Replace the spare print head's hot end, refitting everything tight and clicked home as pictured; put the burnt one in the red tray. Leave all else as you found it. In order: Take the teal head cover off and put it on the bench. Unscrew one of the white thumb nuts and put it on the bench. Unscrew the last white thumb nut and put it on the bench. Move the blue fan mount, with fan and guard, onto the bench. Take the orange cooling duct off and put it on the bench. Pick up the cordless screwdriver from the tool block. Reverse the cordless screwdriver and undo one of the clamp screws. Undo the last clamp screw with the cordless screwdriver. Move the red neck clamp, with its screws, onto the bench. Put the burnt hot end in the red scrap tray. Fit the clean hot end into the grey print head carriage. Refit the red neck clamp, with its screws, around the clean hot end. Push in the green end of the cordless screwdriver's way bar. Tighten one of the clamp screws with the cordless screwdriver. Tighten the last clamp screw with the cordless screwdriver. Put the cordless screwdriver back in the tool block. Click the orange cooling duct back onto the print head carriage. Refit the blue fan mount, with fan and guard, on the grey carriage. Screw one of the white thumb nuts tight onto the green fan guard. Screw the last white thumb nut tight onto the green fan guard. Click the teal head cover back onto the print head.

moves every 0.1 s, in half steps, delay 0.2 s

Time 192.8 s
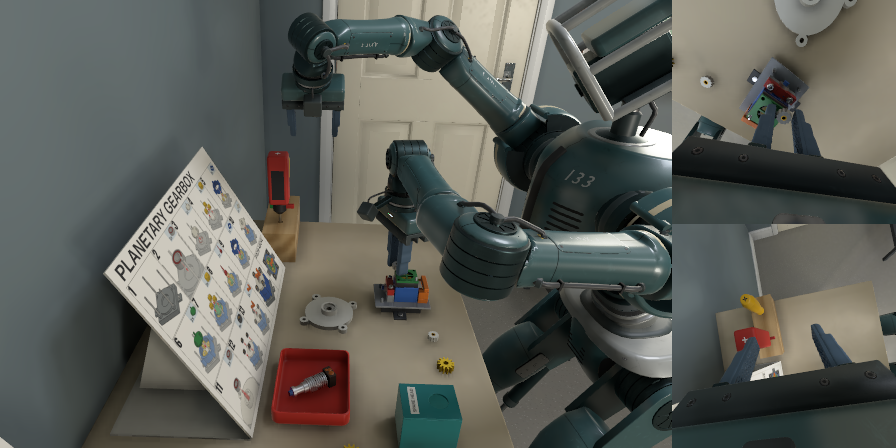C528 R492576491500587550600500500070e551535509 L535627449500600500451500587023e547574375

L500498500500382500500
L500500500498384501500
L500500500498384501500
L500500500500384500500e504480502
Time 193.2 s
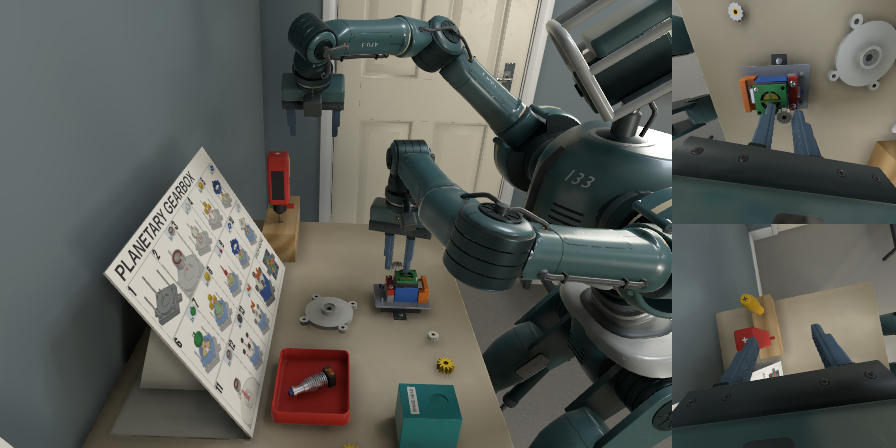C528 R492576491500587550600500500070e551536509 L535627449500600500401500517023e547571375

L500500500501384502500
L500500500501384502500
L500500500500382500500
L500500500500384500500
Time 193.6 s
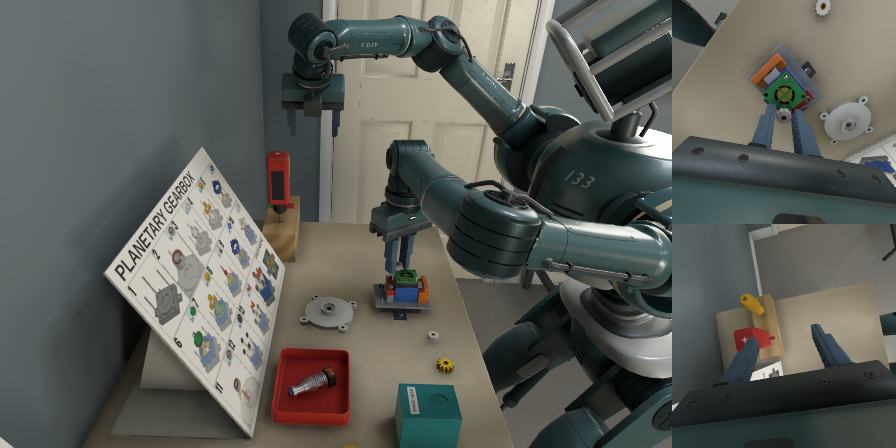C528 R492576491500587550600500500070e551536509 L535627449500600500424500435023e548567375

L500500500500384500500
L500500500500384500500
L498500501500382500500e506472508
L500500500500384500500
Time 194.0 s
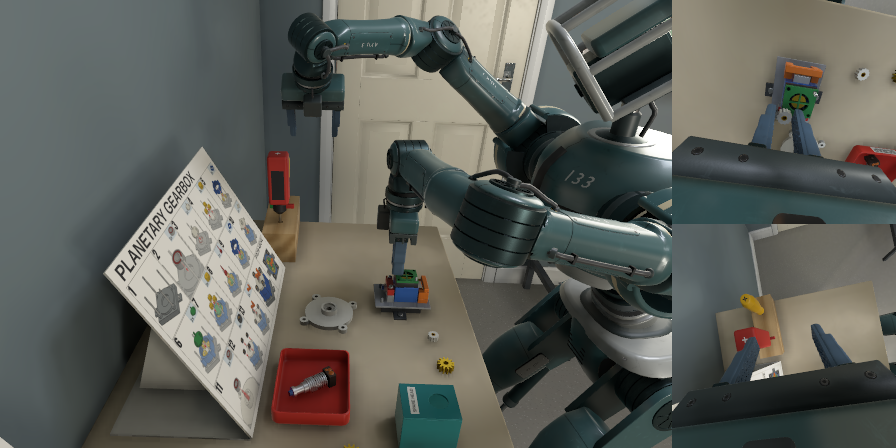C528 R492576491500587550600500500070e551536509 L535627449500600500503500400023e549564375

L500500500498386501500
L500500500500384500500
L500498500500392500500
L502500499500434500500
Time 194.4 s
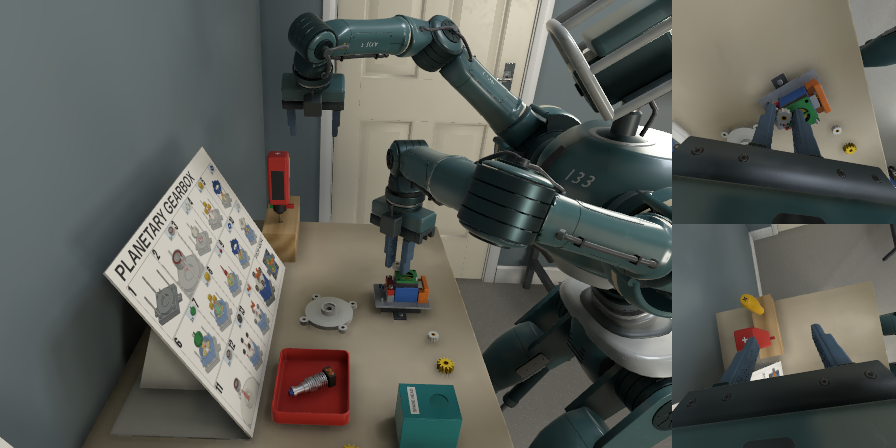C528 R492576491500587550600500500070e551535509 L535627449500600500579500439023e550558377

L500500500500478500500
L500500500500496500500
hold
hold
